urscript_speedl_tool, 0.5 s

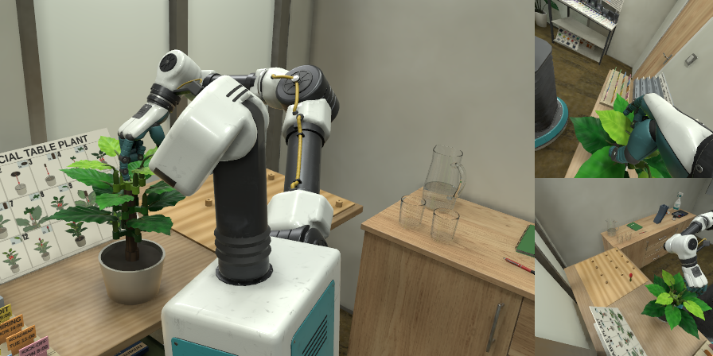R -228 484 1112, 8 99 -13, -79 -2 -62, 44, tips 15 6 124, 15 87 126, 6 44 74, -10 40 65, -21 39 59. Base. Camera 823, 2 40 92, 100 -6 0

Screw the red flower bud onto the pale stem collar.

speedl(in_tool([0.014, 0.003, -0.085, 0.00, 0.00, 0.00]), a=5)
rq_move(137)
set_thumb([0.000, 0.000, 0.000])
set_index([0.000, 0.000, 0.000])
set_middle([0.000, 0.000, 0.000])
set_ring([0.000, 0.000, 0.000])
set_little([0.000, 0.000, 0.000])
set_base([0.000, 0.000, 0.000])
